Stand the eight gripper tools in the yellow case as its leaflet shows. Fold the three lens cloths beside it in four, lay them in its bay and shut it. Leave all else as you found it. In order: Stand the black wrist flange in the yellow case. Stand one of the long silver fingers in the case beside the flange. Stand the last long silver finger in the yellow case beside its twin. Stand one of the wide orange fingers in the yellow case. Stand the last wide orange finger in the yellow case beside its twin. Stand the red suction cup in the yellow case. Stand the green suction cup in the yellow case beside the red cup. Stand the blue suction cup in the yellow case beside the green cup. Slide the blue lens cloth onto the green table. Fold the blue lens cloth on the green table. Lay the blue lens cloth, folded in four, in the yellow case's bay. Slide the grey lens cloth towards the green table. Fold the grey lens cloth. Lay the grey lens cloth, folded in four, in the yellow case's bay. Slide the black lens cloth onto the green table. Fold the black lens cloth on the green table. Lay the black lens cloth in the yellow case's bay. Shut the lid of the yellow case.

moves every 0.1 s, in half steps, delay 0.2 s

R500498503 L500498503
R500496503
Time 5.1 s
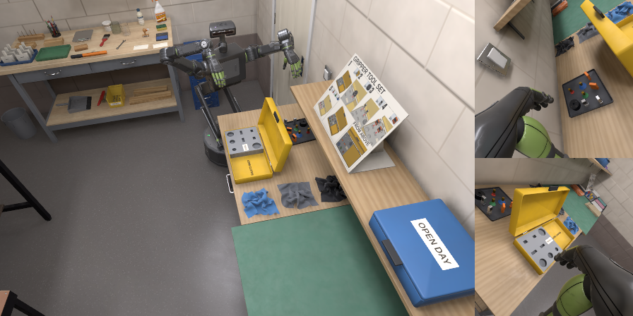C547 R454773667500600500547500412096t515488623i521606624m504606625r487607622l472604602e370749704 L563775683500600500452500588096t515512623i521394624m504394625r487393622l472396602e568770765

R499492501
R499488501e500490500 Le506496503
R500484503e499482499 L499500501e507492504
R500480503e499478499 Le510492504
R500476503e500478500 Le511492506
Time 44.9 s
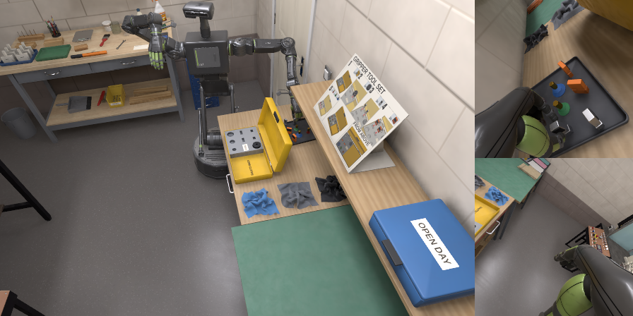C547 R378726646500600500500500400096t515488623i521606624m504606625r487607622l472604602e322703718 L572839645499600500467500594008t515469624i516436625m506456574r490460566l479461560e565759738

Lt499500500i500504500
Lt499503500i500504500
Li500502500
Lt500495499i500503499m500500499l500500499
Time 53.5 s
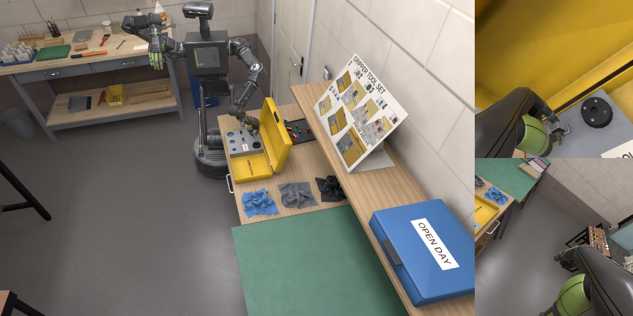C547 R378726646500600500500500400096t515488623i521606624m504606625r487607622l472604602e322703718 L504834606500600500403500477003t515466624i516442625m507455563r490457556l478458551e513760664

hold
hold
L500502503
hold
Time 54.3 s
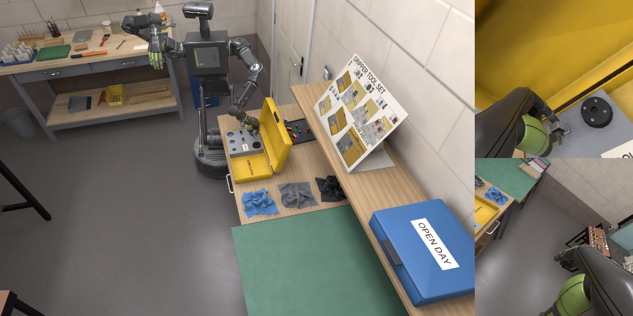C547 R378726646500600500500500400096t515488623i521606624m504606625r487607622l472604602e322703718 L504834606500600500403500477003t515466623i516442625m507455563r490457556l478458551e513760664

Lt500497499i500503499
Lt500501500i500499500
Lt500503500i500497500
Lt500505500i500495500
Lt500511500i499489500m500502503r500502503l500501504
Lt500509501m500501503l500501503
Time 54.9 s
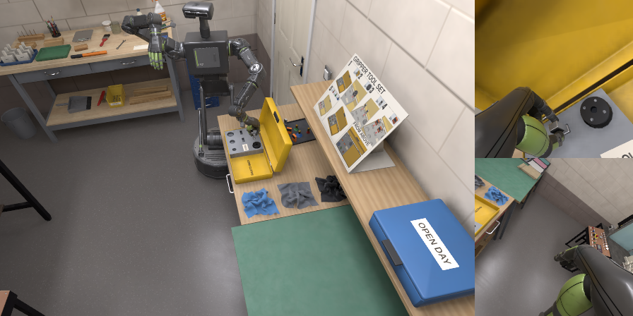C547 R378726646500600500500500400096t515488623i521606624m504606625r487607622l472604602e322703718 L504835606500600500403500477008t514469623i516438625m507455563r490457556l478458551e513761664

Lt501505501m500502508r500502506l501502506
Li500498501m500501507r500500504l500501503
Lm500500506r500500503l500500503
Lr500500502l500500502
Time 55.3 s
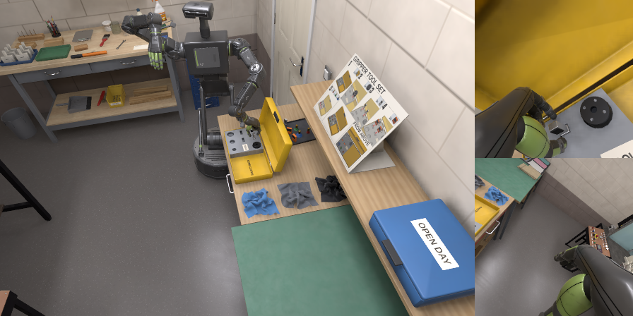C547 R378726646500600500500500400096t515488623i521606624m504606625r487607622l472604602e322703718 L504835606500600500403500477020t515478624i515429625m507457571r490459562l478461557e513761664

Lr500500502
Lm499499501r500500502l501500501
L500496503r500500502l501500501
L500488503m500500501
L500474503r500501501
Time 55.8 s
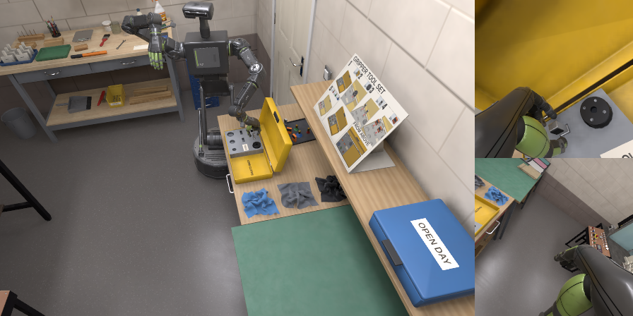C547 R378726646500600500500500400096t515488623i521606624m504606625r487607622l472604602e322703718 L504834606500600500403500477020t515477625i515428626m506456574r490459565l479460559e513760664

L499458504500502500500
L494448506500504500500
L486446520500510500500
L477450539500516500500
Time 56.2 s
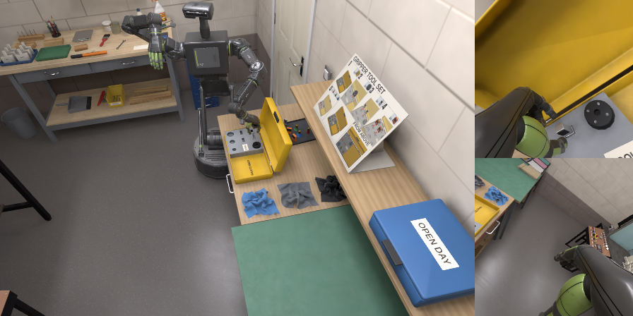C547 R378726646500600500500500400096t515488623i521606624m504606625r487607622l472604602e322703718 L503827606500600500402500478020t515477625i515428626m506457574r490460566l479461559e515756664

L468464556500520500500e534468517
L465480565500524500500e530474516
L469488566501526501500e532480519
L477492565501528501500
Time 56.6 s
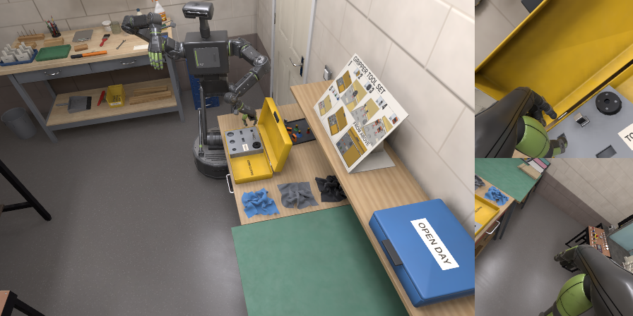C547 R378726646500600500500500400096t515488623i521606624m504606625r487607622l472604602e322702719 L497819617500600499400500493020t515477625i515428626m506457574r490460566l479461559e522749668

L485494565500530500500
L491496565501532499500
L492496564503532500500
L494496562501530501500
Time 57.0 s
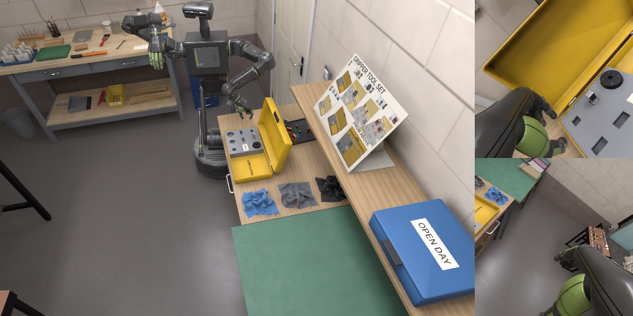C547 R378726646500600500500500400096t515488623i521606624m504606625r487607622l472604602e322702718 L493818631500600499401500516020t515477625i515428626m506457574r490460566l479461559e530747673

L496496562500530500500e528490523
L501498561500532500500e528486526
L512498555500532500500e539492534
L526496550501530499500t500501500
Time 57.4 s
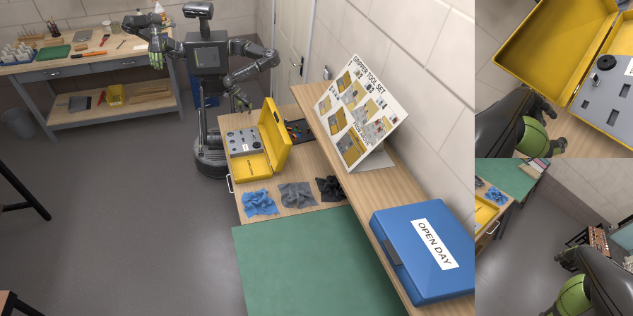C547 R378726646500600500500500400096t515488623i521606624m504606625r487607622l472604602e322703718 L492817644500600499408500539020t515477625i515428626m506457574r490460566l479461559e536745678

L548496543501528499500
L566498533501524501500i500499500
L573498526501522501500
L576500524500522500500t500501500
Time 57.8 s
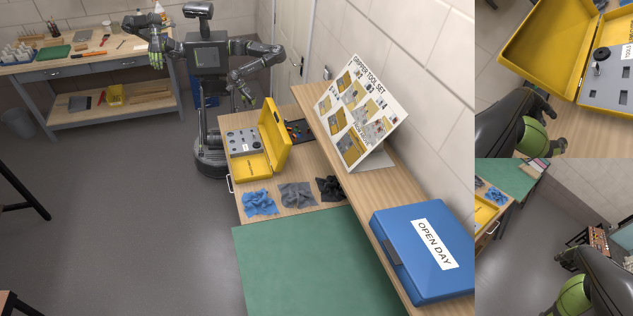C547 R378726646500600500500500400096t515488623i521606624m504606625r487607622l472604602e322703718 L501817653500600500418500558021t515478625i515428626m506457574r490460566l479461559e549746692

L576500521499522499500
L576498521500522500500
L578498519500522500500
L578498519499522499500t500501500i500499500
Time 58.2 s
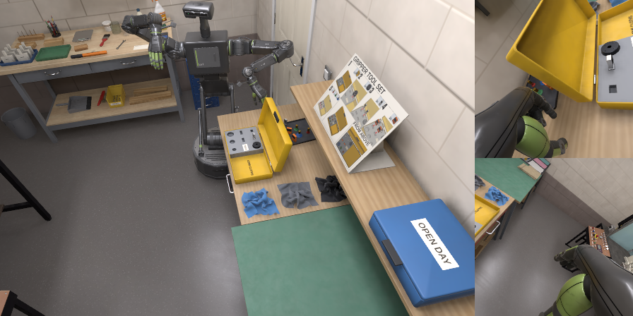C547 R378726646500600500500500400096t515488623i521606624m504606625r487607622l472604602e322703718 L518817657500600500429500571022t515479625i515428626m506457574r490460566l479461559e562752718

L576498515499522499500
L573500509500522500500
L574504492500520500500
L571508475500518497500
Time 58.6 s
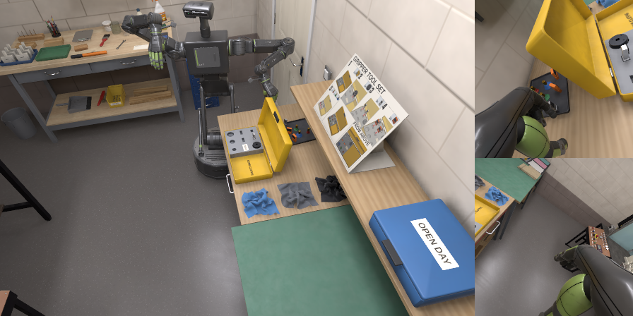C547 R378726647500600500500500400096t515488623i521606624m504606625r487607622l472604602e322703718 L535817660499600500442500581023t515479625i515427626m506457574r490460566l479461559e565762744

L563510458500514497500
L553514448500512500500
L550516445500512500500
L547520448499510499500
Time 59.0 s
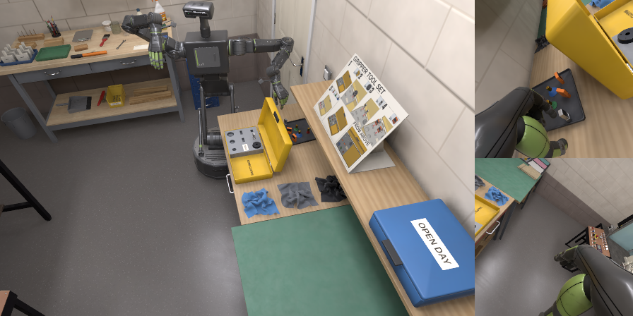C547 R378726647500600500500500400096t515488623i521606624m504606625r487607622l472604602e322703718 L549820652500600501452499588023t515480625i515427626m506457574r490460566l479461559e565762745

L532530464499506499500
L514540480
L503536492
L497526497
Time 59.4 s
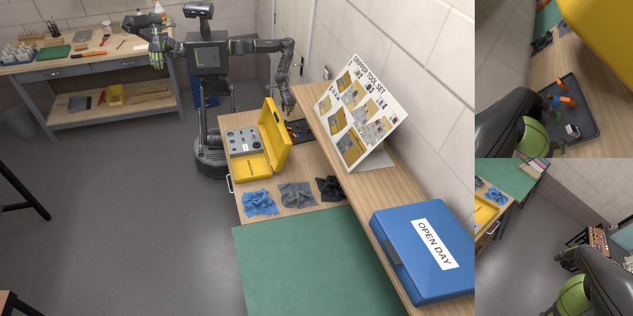C547 R378726646500600500500500400096t515488623i521606624m504606625r487607622l472604602e322702718 L557827644500600501456499590023t515480625i515427626m506457574r490460566l479461559e565760738

L497512500
hold
hold
hold
